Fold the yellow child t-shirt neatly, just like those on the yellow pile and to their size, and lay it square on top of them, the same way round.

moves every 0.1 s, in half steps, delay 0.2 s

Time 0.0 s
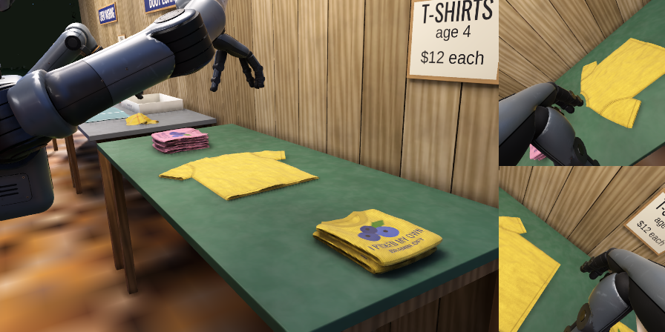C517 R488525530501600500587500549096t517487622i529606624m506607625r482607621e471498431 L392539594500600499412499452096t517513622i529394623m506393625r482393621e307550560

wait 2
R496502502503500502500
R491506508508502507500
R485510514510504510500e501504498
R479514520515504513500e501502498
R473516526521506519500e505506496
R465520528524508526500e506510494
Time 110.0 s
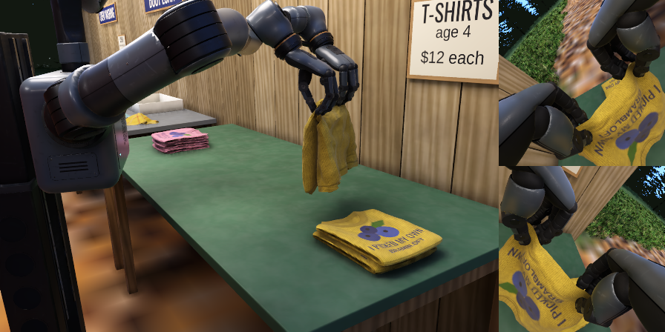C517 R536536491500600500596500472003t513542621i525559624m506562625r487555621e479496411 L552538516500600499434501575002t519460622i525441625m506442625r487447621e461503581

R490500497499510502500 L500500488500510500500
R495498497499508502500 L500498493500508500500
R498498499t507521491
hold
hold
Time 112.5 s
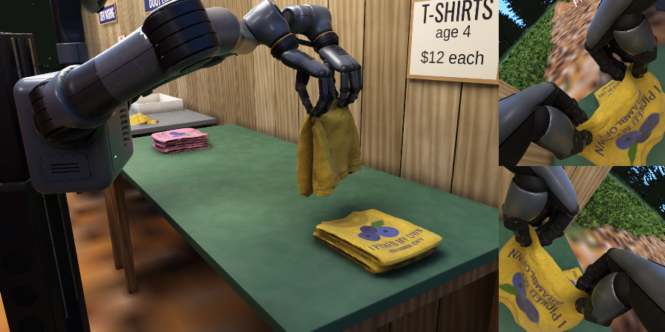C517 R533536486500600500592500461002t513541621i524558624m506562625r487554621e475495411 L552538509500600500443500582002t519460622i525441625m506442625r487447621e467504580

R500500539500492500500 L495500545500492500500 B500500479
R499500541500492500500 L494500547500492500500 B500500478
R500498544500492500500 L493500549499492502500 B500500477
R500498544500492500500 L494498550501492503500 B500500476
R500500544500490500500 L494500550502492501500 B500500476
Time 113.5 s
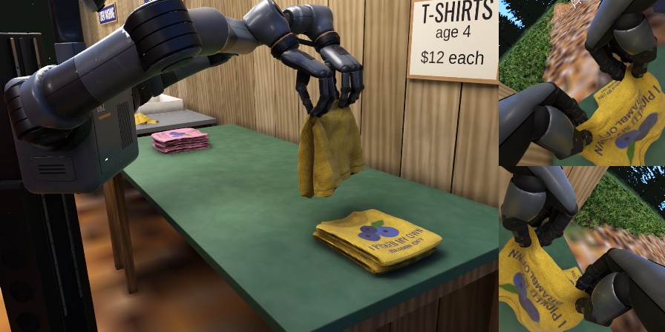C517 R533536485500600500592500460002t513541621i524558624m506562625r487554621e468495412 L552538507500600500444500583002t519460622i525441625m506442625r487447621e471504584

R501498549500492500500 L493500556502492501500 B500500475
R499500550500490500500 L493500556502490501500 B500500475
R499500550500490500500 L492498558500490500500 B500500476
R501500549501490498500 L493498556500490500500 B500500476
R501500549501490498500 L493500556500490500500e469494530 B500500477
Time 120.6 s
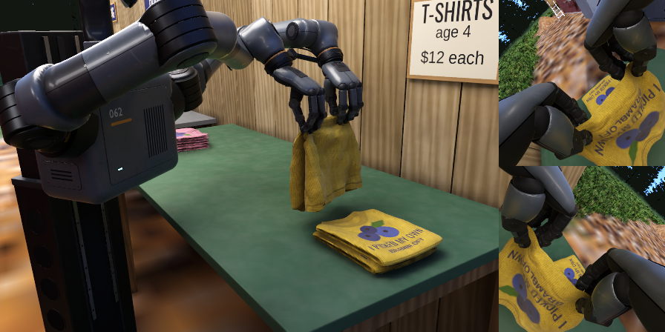C517 R529546485500600500584500446002t512541621i524558624m506562625r487554621e474494413 L551547504500600500458500591002t519460622i525441625m506442625r487447621e475502585

R491516492500510500500 L497516485500510500500
R492514493500508500500 L498512487500508500500
R496510495500506500500 L499510490500506500500
R498508496 L500506493
R497504498500502500500 L500502496500502500500
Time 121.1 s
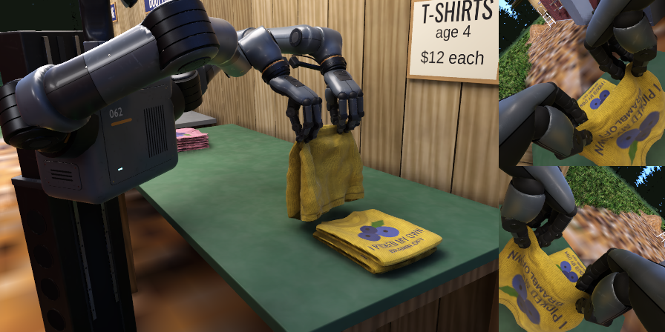C517 R527550483500600500579500439002t512541621i524557624m506562625r487554621e475495412 L551552500499600500465500594002t519460622i525441625m506442625r487447621e479502584

R498500499
L500500500
hold
hold
hold
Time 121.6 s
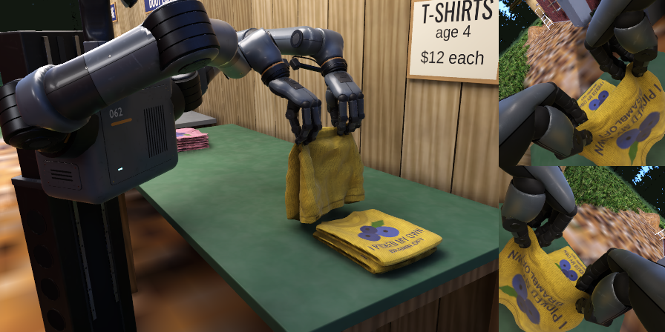C517 R527551483500600500578500437002t512541621i524557624m506562625r487554621e475496412 L551553500499600500466500594002t519460622i525441625m506442625r487447621e480502584

hold
hold
hold
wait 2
R502500497 L502500497
R505500491 L505500491
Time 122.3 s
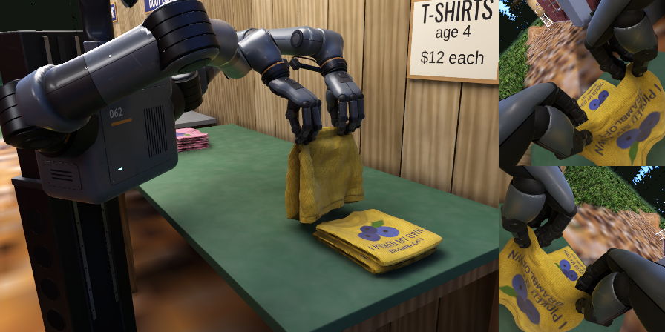C517 R527551483500600500578500438002t512541621i524557624m506562625r487554621e475496412 L551553500499600500466500594002t519460622i525441625m506442625r487447621e480502584

R508500486 L507500488
R509500484 L509500484503502499500
R510500483502500501500 L511500481
R512502479 L512502479502500501500
R514504476502500501500e496498484 L515502478
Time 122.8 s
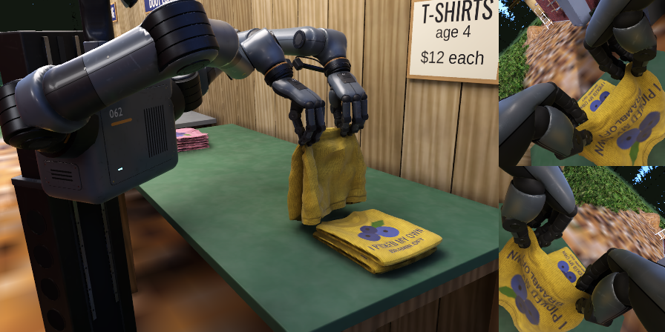C517 R529551480500600501578500438002t512541621i524557624m506562625r487554621e475496410 L553553497500600501467499594002t519460622i525441625m506442625r487447621e483503583

R515504474502500504500 L517504475502500501500
R518504473 L519506472
R520508470502500501500 L520508470503500502500
R521510468502500501500 L520508470
R519510467503500502500 L520510470502500501500
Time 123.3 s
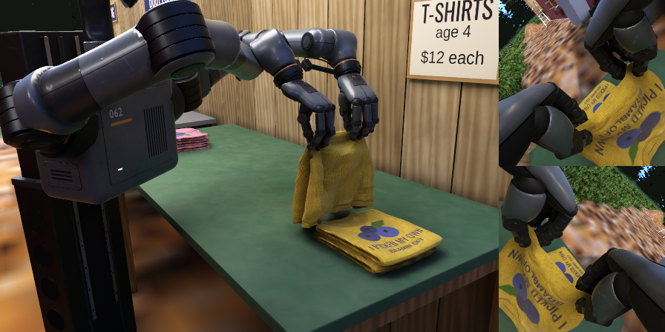C517 R533552473498600502578503438002t512541621i524557624m506562625r487554621e474497406 L557554490498600502467497594002t519460622i525441625m506442625r487447621e491504579

R518510469503500502500 L520510470502500501500
R519510472503500502500 L517512471504502500500
R519512472503500502500 L519512472504502500500
R516514472503500502500 L519514472503500502500
R516516472503500502500 L516518472503500502500
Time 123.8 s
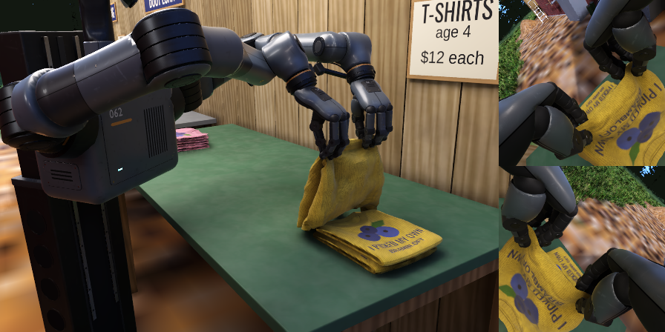C517 R539555465496600505578507438002t512541621i524557624m506562625r487554621e473500400 L562557482497600506468494594002t519460622i525441625m506442625r487447621e500506572

R515520474505500503500 L517520475505500503500e528502472
R516524477505500503500 L517522475505500503500
R517526475504500505500 L517524475503500502500
R515528474505500503500 L516528477503500502500
R514528476505502503500 L516528477505500503500
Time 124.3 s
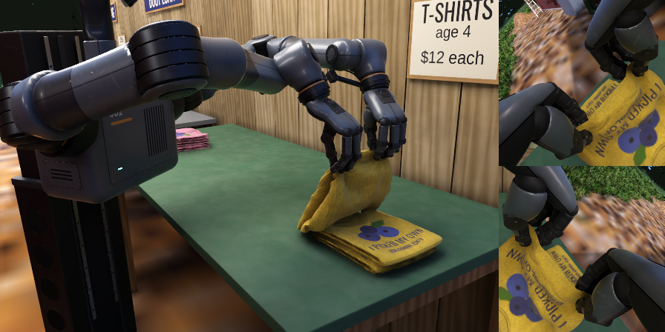C517 R543561459493599509578511438002t512541621i524557624m506562625r487554621e473503395 L567562475494599510468489594002t519460622i525441625m506442625r487447621e508507565

R514530476503500502500 L514528476505500503500
R513528477503500502500t508523490e500510493 L515526478503500502500
R508516486 L510516487
R503502495502500501500
Ri499485494m500489495 L497500501500500500500
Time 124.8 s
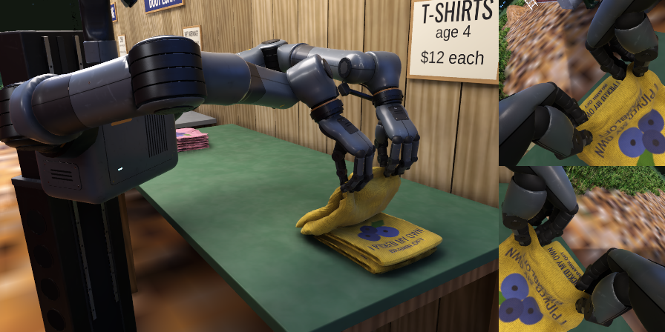C517 R547568452490599513577516439002t512541621i524557624m506562625r487554621e473508391 L571570469491599514468484593002t519460622i525441625m506442625r487447621e515511557

hold
hold
hold
hold
L501498498
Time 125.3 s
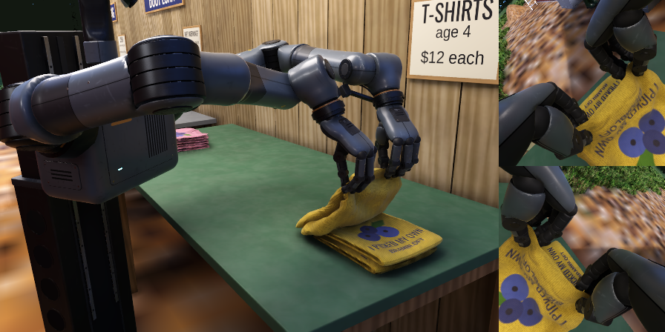C517 R547568452490599514577516439002t512541621i524557624m506562625r487554621e472508391 L571570469491599514468484593002t519460622i525441625m506442625r487447621e515511557

R498500499
hold
L500500500
R500500500
R503506495 L503506495502500501500
R509516484502500501500 L510516487503500502500
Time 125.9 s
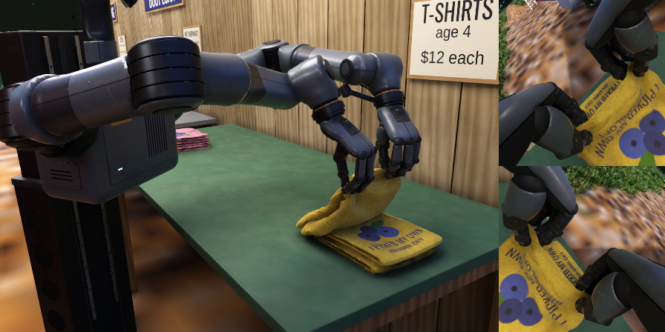C517 R547568452490599514577516439002t512541621i524557624m506562625r487554621e472508391 L571570469491599514468484593002t519460622i525441625m506442625r487447621e515511556

R513526477505500503500 L515526478505500503500
R515528474505500503500 L517528475505500503500
R517528475503500502500 L515528474503500502500
R513526477503500502500 L513526477503500502500
R512526479502500504500 L515526478503500502500
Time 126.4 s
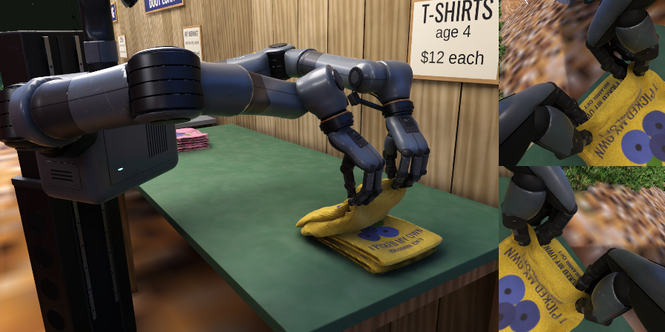C517 R550573447488598516577519439002t512541621i524557624m506561625r487554621e472511389 L574575464489598517468480593002t519460622i525441625m506442625r487447621e519514551

R514526476505500503500 L516526477503500502500e514506464
R514528476505500503500 L516526477503502502500
R515526474503502502500 L515524474503502502500
R514526476503500502500 L514526476505500503500
R516524477505500503500 L515526478505500503500
